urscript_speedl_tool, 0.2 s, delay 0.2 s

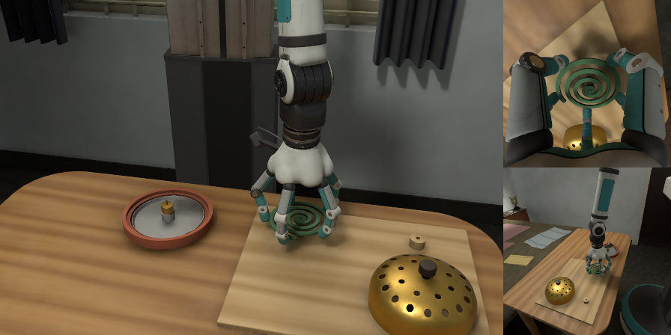R 77 522 703, 1 100 -1, 99 -1 -15, 97, tips 0 -56 147, 56 -18 147, 35 49 146, -32 44 147, -57 -19 146. Camera 570, 0 51 86, 100 1 0

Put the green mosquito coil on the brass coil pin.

speedl(in_tool([0.000, -0.010, -0.062, 0.00, 0.00, 0.00]), a=5)
rq_move(123)
set_thumb([0.000, 0.000, 0.000])
set_index([0.000, 0.000, 0.000])
set_middle([-0.002, 0.005, -0.001])
set_ring([-0.005, 0.004, -0.002])
set_little([0.000, 0.000, 0.000])
